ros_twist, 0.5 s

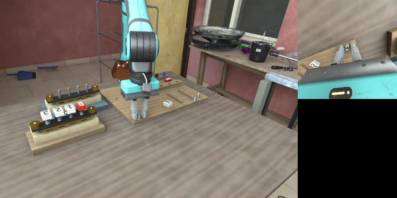R 621 -519 25, -1 -1 -100, -41 -91 1, 22. Camera 1017 -971 402, -55 69 -47, 77 64 5

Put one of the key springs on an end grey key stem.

twist: {linear: {x: -0.013, y: -0.010, z: 0.032}, angular: {x: 0.01, y: 0.00, z: 0.11}}
gripper: {position: 0.009}
